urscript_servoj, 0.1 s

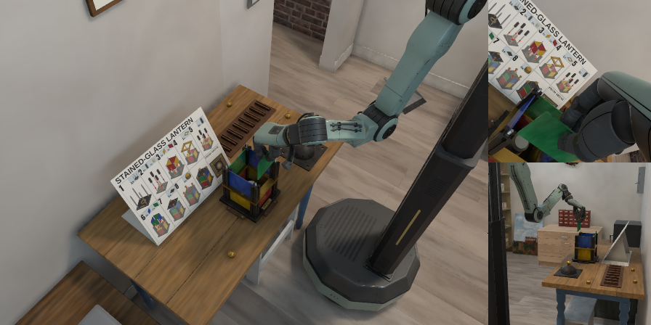R joints -70 16 107 -44 -109 50, 371 414 293, 7 -13 -99, 100 -4 7, 0, tips 20 48 149, 31 64 150, 8 65 150, -13 51 67. Torso joints 822. Base. Camera -16 1113 1285, 34 -51 -79, -82 -57 1
servoj([-1.2304, 0.2849, 1.8693, -0.7739, -1.9081, 0.8691])
rq_move(255)
set_thumb([0.020, 0.048, 0.149])
set_index([0.031, 0.064, 0.150])
set_middle([0.008, 0.065, 0.150])
set_ring([-0.013, 0.051, 0.067])
set_torso([0.822])
set_base([0.000, 0.000, 0.0000])

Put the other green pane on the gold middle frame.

servoj([-1.2384, 0.2796, 1.8525, -0.7903, -1.8976, 0.8845])
set_thumb([0.022, 0.068, 0.141])
set_index([0.029, 0.054, 0.146])
set_middle([0.007, 0.057, 0.146])
set_ring([-0.013, 0.051, 0.068])
set_base([0.000, 0.000, -0.0001])
